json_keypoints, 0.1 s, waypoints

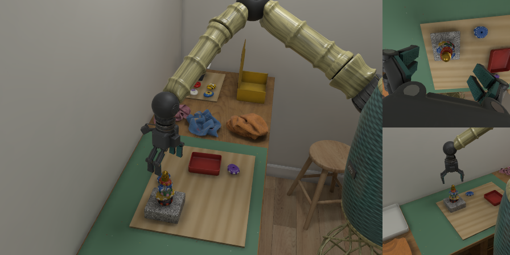R 752 -176 227, 0 0 -100, -55 -84 0, 111. Camera 695 935 1112, -2 -83 -55, -100 0 3
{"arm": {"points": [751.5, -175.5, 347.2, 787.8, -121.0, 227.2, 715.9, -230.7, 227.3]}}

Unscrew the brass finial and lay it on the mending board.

{"arm": {"points": [751.5, -175.4, 299.2, 769.1, -149.4, 179.2, 734.5, -202.3, 179.3]}}
